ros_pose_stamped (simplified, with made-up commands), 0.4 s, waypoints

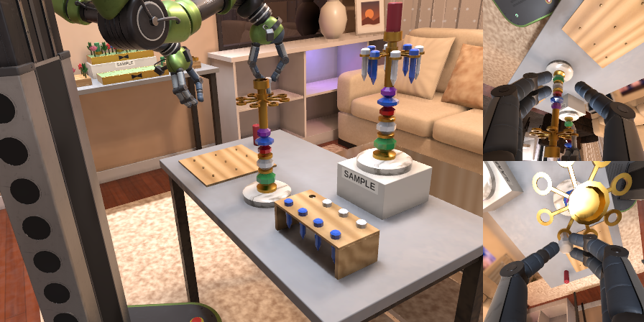R 431 197 327, 0 -1 -100, -99 -14 0, 13, tips 0 -14 145, 12 16 146, -12 16 146. L 220 239 269, 31 -14 -94, 42 91 0, 31, tips 0 25 145, 12 -24 147, -12 -24 147. Base. Camera 379 -888 538, -3 92 -39, 100 1 -7
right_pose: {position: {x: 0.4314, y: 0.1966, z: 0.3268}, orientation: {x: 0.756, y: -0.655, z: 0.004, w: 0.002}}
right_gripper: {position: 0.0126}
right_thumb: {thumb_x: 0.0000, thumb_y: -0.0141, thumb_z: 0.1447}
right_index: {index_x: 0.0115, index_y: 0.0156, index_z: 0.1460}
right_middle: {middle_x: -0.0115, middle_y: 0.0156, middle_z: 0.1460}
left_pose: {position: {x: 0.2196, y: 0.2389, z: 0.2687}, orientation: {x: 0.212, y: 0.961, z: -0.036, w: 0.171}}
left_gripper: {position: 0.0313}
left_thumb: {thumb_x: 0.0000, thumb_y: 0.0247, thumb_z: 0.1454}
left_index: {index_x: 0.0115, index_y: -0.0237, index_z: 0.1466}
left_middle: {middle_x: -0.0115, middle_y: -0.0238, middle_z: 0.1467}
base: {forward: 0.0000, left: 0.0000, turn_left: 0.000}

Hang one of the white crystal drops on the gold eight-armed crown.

right_pose: {position: {x: 0.4313, y: 0.1971, z: 0.3002}, orientation: {x: 0.756, y: -0.655, z: 0.004, w: 0.001}}
right_gripper: {position: 0.0001}
right_thumb: {thumb_x: 0.0000, thumb_y: -0.0121, thumb_z: 0.1436}
right_index: {index_x: 0.0115, index_y: 0.0136, index_z: 0.1450}
right_middle: {middle_x: -0.0115, middle_y: 0.0136, middle_z: 0.1451}
left_pose: {position: {x: 0.2196, y: 0.2388, z: 0.2687}, orientation: {x: 0.212, y: 0.961, z: -0.036, w: 0.171}}
left_gripper: {position: 0.0307}
left_thumb: {thumb_x: 0.0000, thumb_y: 0.0240, thumb_z: 0.1458}
left_index: {index_x: 0.0115, index_y: -0.0240, index_z: 0.1468}
left_middle: {middle_x: -0.0115, middle_y: -0.0238, middle_z: 0.1468}
